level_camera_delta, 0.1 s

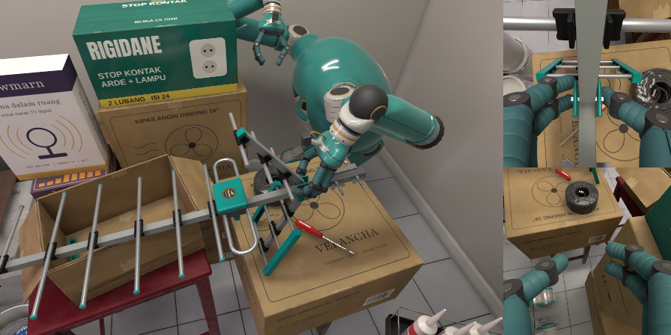R 63 558 1012, -4 68 -73, -99 -13 -7, 39, tips 0 -29 145, 12 27 146, -12 27 147. L 117 586 496, -47 87 -15, -18 7 98, 23, tips 0 20 144, 12 -20 147, -12 -19 146. Camera 865, 0 73 68, 100 0 0

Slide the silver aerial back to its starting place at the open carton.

R500500500500500500500t500500500i500500500m500500500 L500503499500501500504t500502500i500497500m500497500
